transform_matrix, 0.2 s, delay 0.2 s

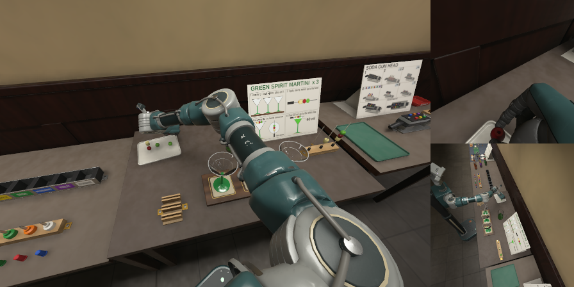R 740 -226 884, 43 4 -90, 7 -100 0, 6, tips 16 31 124, 16 59 126, 7 45 63, -10 42 56, -22 42 51. Base. Head -38 46. Camera 119 -52 1418, 55 -43 -72, -61 -79 0
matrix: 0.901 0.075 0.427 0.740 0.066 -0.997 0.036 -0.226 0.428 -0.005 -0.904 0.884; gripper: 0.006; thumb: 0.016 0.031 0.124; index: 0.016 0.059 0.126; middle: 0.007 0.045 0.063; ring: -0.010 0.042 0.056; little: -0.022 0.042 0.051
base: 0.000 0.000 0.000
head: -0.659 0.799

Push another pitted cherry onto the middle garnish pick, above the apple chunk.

matrix: 0.902 0.029 0.430 0.681 0.024 -1.000 0.018 -0.288 0.430 -0.006 -0.903 0.944; gripper: 0.000; thumb: 0.016 0.043 0.121; index: 0.018 0.047 0.122
head: -0.656 0.799
